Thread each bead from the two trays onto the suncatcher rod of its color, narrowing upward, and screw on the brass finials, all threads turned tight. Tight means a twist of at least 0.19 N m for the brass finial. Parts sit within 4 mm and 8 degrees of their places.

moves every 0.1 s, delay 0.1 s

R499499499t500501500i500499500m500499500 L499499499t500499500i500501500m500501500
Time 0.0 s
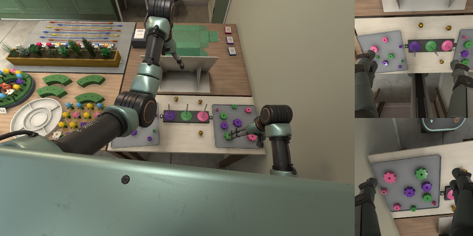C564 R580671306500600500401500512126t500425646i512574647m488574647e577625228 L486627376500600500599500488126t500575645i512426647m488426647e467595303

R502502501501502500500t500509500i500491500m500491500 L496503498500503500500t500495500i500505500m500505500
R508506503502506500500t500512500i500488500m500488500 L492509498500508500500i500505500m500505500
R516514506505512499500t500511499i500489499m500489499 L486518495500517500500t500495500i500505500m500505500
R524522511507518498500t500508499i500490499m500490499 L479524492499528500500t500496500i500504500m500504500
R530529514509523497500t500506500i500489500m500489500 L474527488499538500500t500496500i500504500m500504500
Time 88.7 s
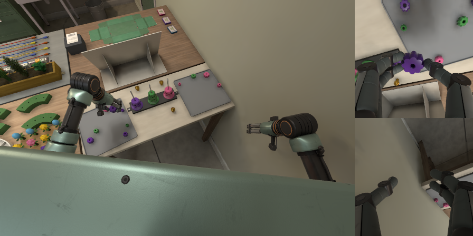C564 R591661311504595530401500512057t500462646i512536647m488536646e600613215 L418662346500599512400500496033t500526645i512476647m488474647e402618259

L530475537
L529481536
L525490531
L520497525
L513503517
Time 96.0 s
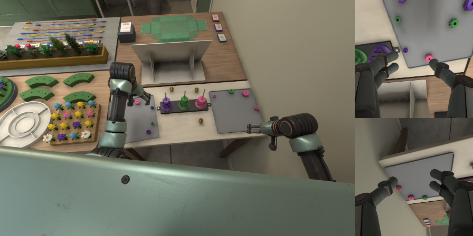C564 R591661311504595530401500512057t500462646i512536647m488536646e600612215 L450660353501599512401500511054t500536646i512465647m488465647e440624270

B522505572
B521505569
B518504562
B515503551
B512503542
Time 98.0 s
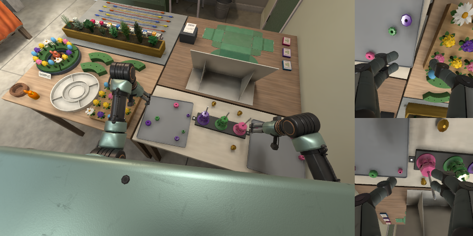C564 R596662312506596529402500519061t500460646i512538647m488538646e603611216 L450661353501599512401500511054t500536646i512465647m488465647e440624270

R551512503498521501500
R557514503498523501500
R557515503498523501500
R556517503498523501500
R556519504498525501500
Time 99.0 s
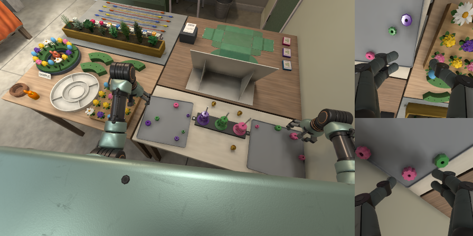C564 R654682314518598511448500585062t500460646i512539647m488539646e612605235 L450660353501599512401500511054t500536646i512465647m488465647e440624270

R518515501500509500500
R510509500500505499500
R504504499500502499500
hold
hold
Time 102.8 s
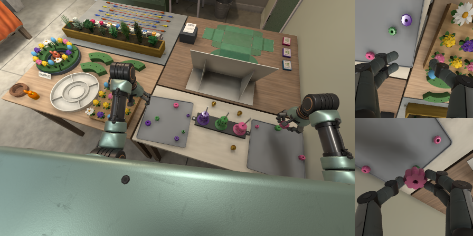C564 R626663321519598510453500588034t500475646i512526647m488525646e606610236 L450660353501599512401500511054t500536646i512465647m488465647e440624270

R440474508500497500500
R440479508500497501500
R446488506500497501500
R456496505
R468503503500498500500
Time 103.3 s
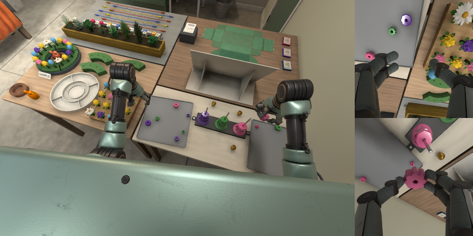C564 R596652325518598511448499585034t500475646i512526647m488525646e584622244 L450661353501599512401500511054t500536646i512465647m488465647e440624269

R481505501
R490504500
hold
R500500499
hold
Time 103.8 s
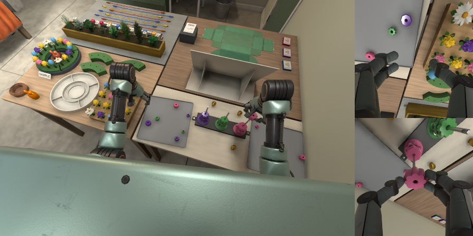C564 R586653326518598512446500584034t500475646i512526647m488525646e570625246 L450661353501599512401500511054t500536646i512465647m488465647e440624269

hold
hold
hold
R501500499
hold
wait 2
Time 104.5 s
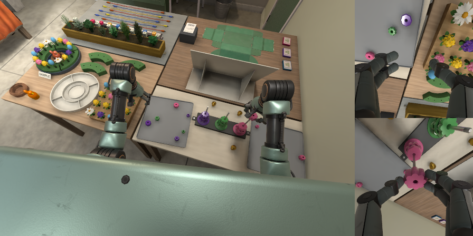C564 R586654326517598512446500584034t500475646i512526647m488525646e571625245 L450661353501599512401500511054t500536646i512465647m488465647e440624269

R500500498
R500502498
R500504499
R500505499
R500506499
R499506499
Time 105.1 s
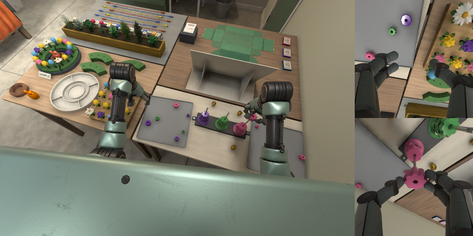C564 R587656326517598512446500584034t500475646i512526647m488525646e571625245 L450661353501599512401500511054t500536646i512465647m488465647e440624269

R499504499
hold
hold
hold
R500508499
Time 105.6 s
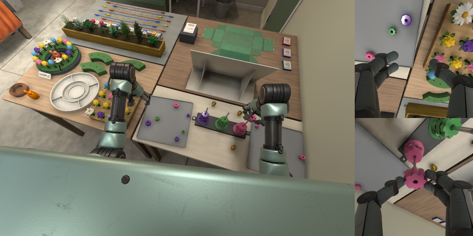C564 R586658326517598512446500584034t500475646i512526647m488525646e570625244 L450661353501599512401500511054t500536646i512465647m488465647e440624269

R500518499
R500527498
R499530499
R499531499
R500529499
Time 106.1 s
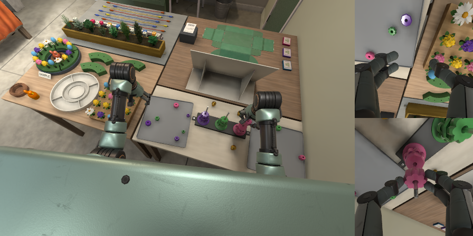C564 R586670326517598511446500584034t500475646i512526647m488525646e569626242 L450661353501599512401500511054t500536646i512465647m488465647e440624269

R500522499
R500514498
R500507498
hold
R499499499
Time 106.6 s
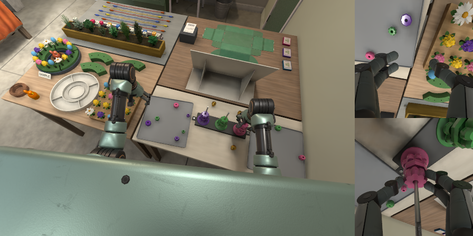C564 R587679326517598512446500584034t500475645i512526647m488525646e567626240 L450661353501599512401500511054t500536646i512465647m488465647e440624269

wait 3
R500499499t500506499i500495499m500496499
R500500499t500499500i500499500m500499500
Rt500499500i500502500m500502500
Rt500498500i500503500m500503500
R500498499t500497500i500504500m500504500
R501495500t500492500i500507500m500508500
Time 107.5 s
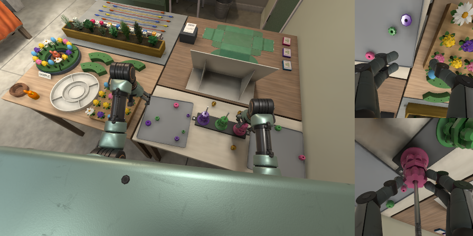C564 R587679326517598512446500584038t500473646i512528647m488527647e567626240 L450661353501599512401500511054t500536646i512465647m488465647e440624269

R504490504t500492500
R510486509500499500500
R522480515500497499500
R535477520500495499500
R548485517501492499500m500501500
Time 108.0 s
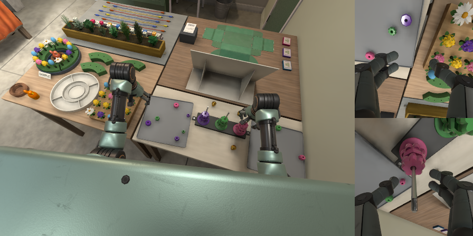C564 R592674330518598512445500583053t500464646i512535647m488534647e572625245 L450661353502599512401500511054t500536646i512465647m488465647e440624270

R558495511502489498500
R560509501502487497500
R559519493503485497500
R555525487503484498500
R551526486502484498500
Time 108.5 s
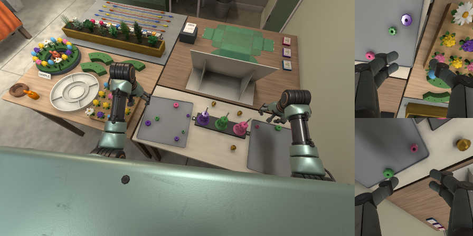C564 R620675334518597518429500570054t500464646i512535647m488535646e594617245 L450660353501599512401500511054t500536646i512465647m488465647e440624269

R544524487502486498500
R534520490502490499500
R523515492501493499500
R512509495501495499500
R505504497
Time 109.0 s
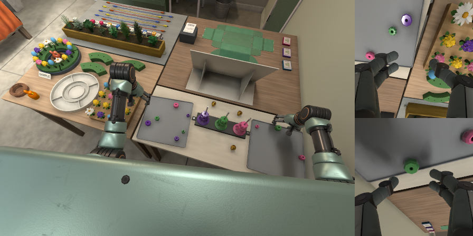C564 R641687329515596525415500553054t500464646i512535647m488535646e603611242 L450660353501599512401500511054t500536646i512465647m488465647e440624269

hold
hold
hold
hold
R498498500
hold
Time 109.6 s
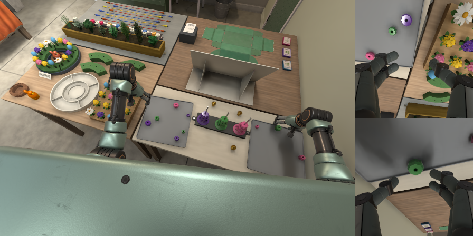C564 R643688328515596525414500551054t500464646i512535647m488535646e604611243 L450660353501599512401500511054t500536646i512465647m488465647e440624269

hold
hold
R499508499t500505500i500495500m500495500
R499517499
R499518499t500506500i500495500m500495500
R498514499t500506500i500495500m500495500
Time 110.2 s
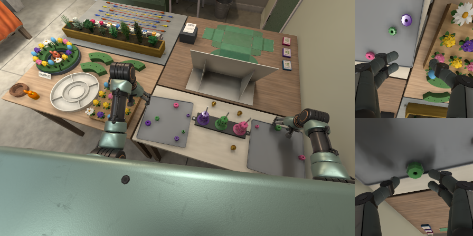C564 R643692328515596525414500551048t500467646i512532647m488532647e602612245 L450660353501599512401500511054t500536646i512465647m488465647e440624270

R499509499t500506500i500495500m500495500
R499504499t500506500i500494500m500495500 L499499499
Rt500506500i500494500m500495500
Rt500506500i500494500m500495500
Rt500506500i500494500m500495500
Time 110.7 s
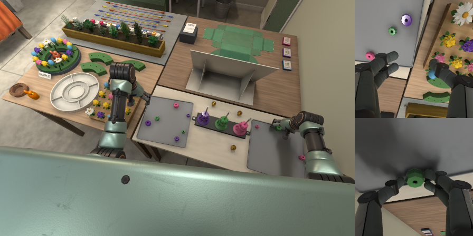C564 R643697328515596525414500551032t500476646i512525647m488525647e600613247 L450660353501599512401500511054t500536646i512465647m488465647e440624269

Rt500501499i500499499m500495500
Rt500504499i500497499m500499500
Rt500509497i500494498m500496499
Rt500513496i500491498m500494498
R499497499t500513495i500490497m500492497
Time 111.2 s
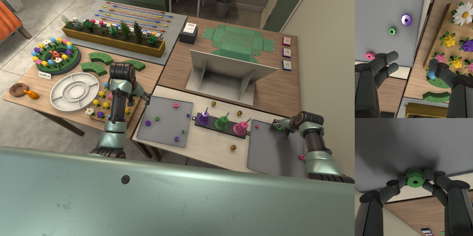C564 R643697328515596525414500551028t500478646i512523647m488522647e600613246 L450660353501599512401500511054t500536646i512465647m488465647e440624270

R499492499t500512496i500489497m500491497
R498486500
R490477501500498500500
R480469502500496500500
R469462504500495500500
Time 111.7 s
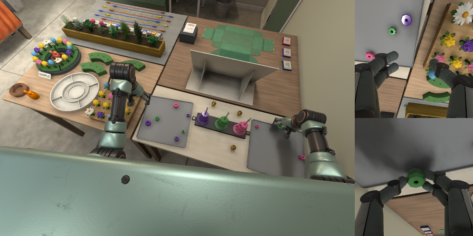C564 R641692329515596526413500550026t500479645i512524647m488522647e602612244 L450660353501599512401500511054t500536646i512465647m488465647e440624269

R461458506500493500500
R455457507500492500500
R452459507500491500500
R450463506500490501500
R448465505500490501500
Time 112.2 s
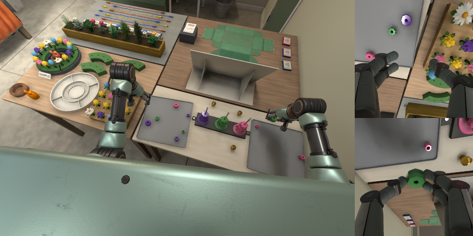C564 R621671332512595527408501538026t500479645i512524647m488522647e601614238 L450660353501599512401500511054t500536646i512465647m488465647e440624270

R446468504500490500500
R445470503500490500500
R444474502500489500500
R443479501500489500500
R442484499500489501500
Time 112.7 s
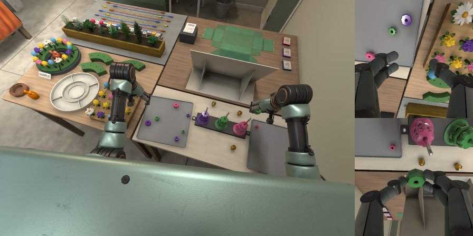C564 R592654335506595529402500520026t500479645i512524647m488522647e586621241 L450660353501599512401500511054t500536646i512465647m488465647e440624270

R444490498500490501500
R452498498500492500500
R462505497499494500500
R476507497499496500500
R486507498500498500500
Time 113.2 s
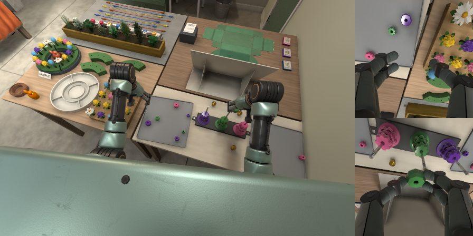C564 R565651335501596530400500504026t500479645i512524647m488522647e556627245 L450661353501599512401500511054t500536646i512465647m488465647e441624269

R494504499
R499501499
hold
hold
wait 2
R501499499
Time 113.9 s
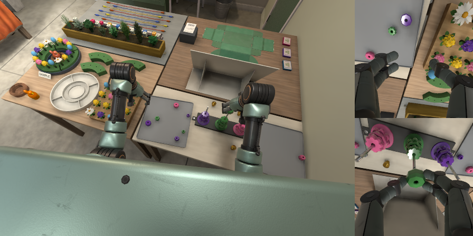C564 R562653335501596529400500502026t500480645i512524647m488522647e550627244 L450661353501599512401500511054t500536646i512465647m488465647e440624270

hold
R501500499
hold
hold
R500500498
R501502498
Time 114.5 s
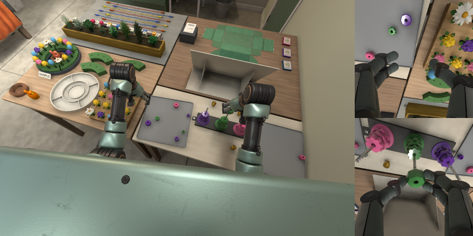C564 R562654335500596529400500502026t500479645i512524647m488522647e551627244 L450661353501599512401500511054t500536646i512465647m488465647e440624270

R501504499
R500505499
R500506499
R500507499
hold
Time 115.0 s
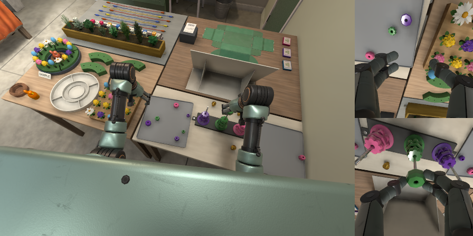C564 R562656335501596529400500502026t500480645i512524647m488522647e551627243 L450661353501599512401500511054t500536646i512465647m488465647e440624270

hold
R500499498
hold
R500501499
R500507499
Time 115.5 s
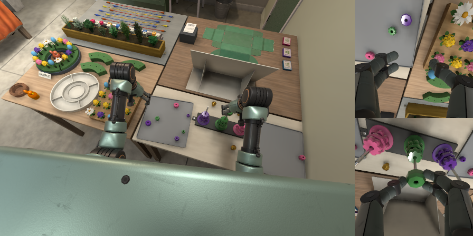C564 R562657334501596530400500502026t500479645i512524647m488522647e551627242 L450661353501599512401500511054t500536646i512465647m488465647e440624269

R500513499
R500519499
R500523498
R500524498t500510497i500488497m500491497
R500523498
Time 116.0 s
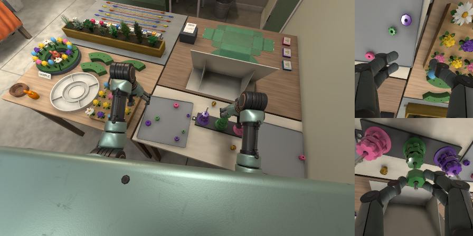C564 R562666334501596529400500502026t500479645i512524647m488522647e551627240 L450661353501599512401500511054t500536646i512465647m488465647e440624269

R500517499
R500511499
R500505499
hold
hold
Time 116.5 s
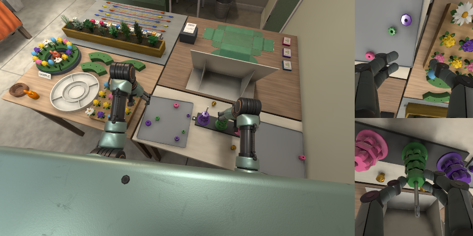C564 R562674334501596529400500502026t500479646i512523647m488522646e552627239 L450661353501599512401500511054t500536646i512465647m488465647e440624269

R500500499t500506499i500495499m500496499 L501505496
Rt500501500i500499500m500499500 L503512492
Rt500499500i500502500m500502500 L505523486
Rt500498499i500503500m500503500 L507532482500499500500
R500499499t500497500i500504500m500504500 L507537480
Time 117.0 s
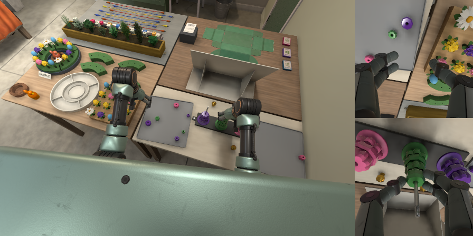C564 R562674335501596529400500502029t500477646i512524647m488523646e552627239 L451666350502599512401500511054t500536646i512465647m488465647e441625266

R500496498t500491500i500507500m500508500 L507540478
R500491495t500491500m500509500 L507534481
R500486489m500505500 L505527485500499500500
R503479481i500502499 L504519490
R510474474500501500500 L502512493
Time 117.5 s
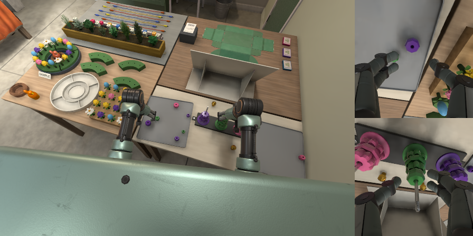C564 R562671332501596530400500502047t500468646i512531647m488532647e552627237 L455685340501599512400500510054t500536646i512465647m488465647e444627254

R523476469501503500500 L501505496
R535483468501504500500
R542490472500504500500
R545495477500504500500
R540498483500503500500
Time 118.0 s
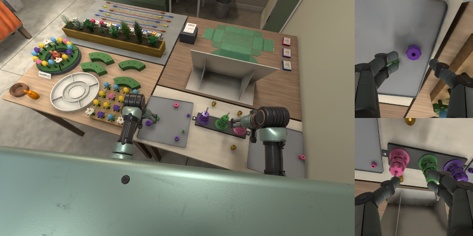C564 R576661318502595530400500507048t500467646i512532646m488532647e573625223 L455688339501599512400500510054t500536646i512465647m488465647e445627253

R531498487500502500500
R521498491500502500500
R512498494
R506499496
hold
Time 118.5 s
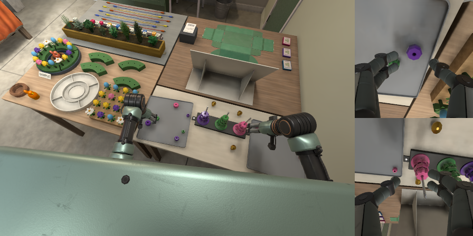C564 R590660311503595530401500511048t500467646i512532646m488532647e599613215 L455688339501599512400500509054t500536646i512465647m488465647e445627253

hold
hold
L498509498501500500500t500495500i500505500m500505500
L498518498
L498520498t500495500i500505500m500505500
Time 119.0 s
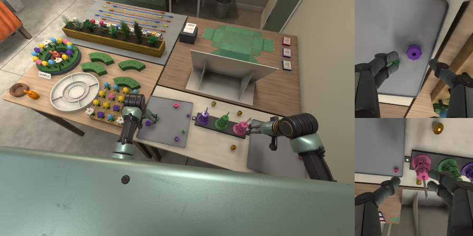C564 R591661311503595530401500511048t500467646i512532646m488532647e600612215 L455690339501599512400500510053t500535646i512466647m488465647e444627253

L499516499t500495500i500505500m500505500
L499509499t500495500i500505500m500505500
L500504499t500495500i500505500m500505500
Lt500495500i500505500m500505500
Lt500495500i500505500m500505500
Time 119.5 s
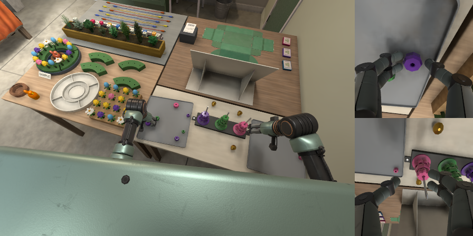C564 R591661311503595530401500511048t500467646i512532646m488532647e600612215 L454697339501599512400500510037t500527646i512474647m488473647e444627253

L499499499t500495500i500505500m500505500
Lt500495500i500505500m500505500
L499499499t500499500i500501500m500501500
L499498499t500495498i500503499m500504499
L499493499t500490497i500506498m500507498
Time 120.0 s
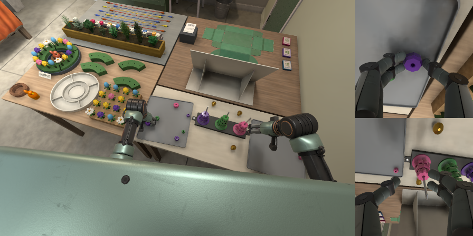C564 R591661311503595530401500511048t500467646i512532646m488532647e600612215 L455697339501599512400500509029t500523646i512478647m488477647e444627253

L499486499t500488496i500508497m500509497
L497474500
L494462501t500488496i500509498m500510497
L491451502500501500500
L489444503500502500500
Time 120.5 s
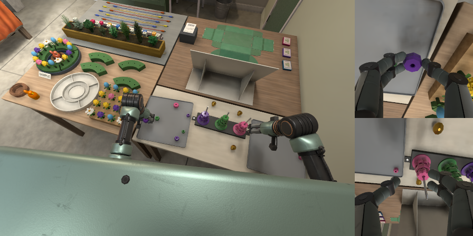C564 R591661311503595530401500511048t500467646i512532646m488532647e600612215 L453684339501599513400500510026t500522646i512479646m488478647e443627252

L489449502
L491458501
L494469501
L496481500
L498491500
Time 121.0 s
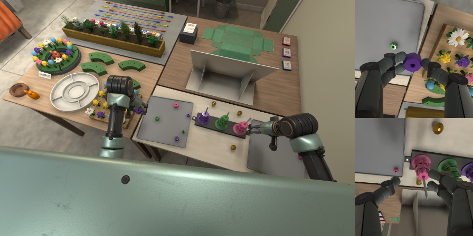C564 R591661311503595530401500511048t500467646i512532646m488532647e601612215 L449662340501599513401500511026t500522646i512479647m488478647e439627257

hold
hold
hold
L500499499 B500500498
B498501490
B497502479
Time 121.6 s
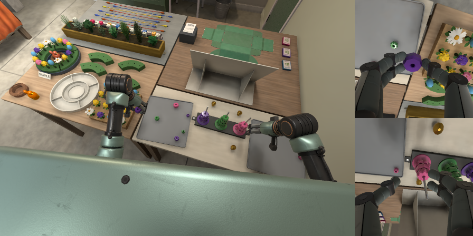C564 R591661311504595530401500511048t500467646i512532646m488532647e601612215 L449661340501599512401500511026t500522646i512479647m488478647e439627258

B495503469
B494504459
B493505450
L499499499 B492505441
R499499500 B491506434
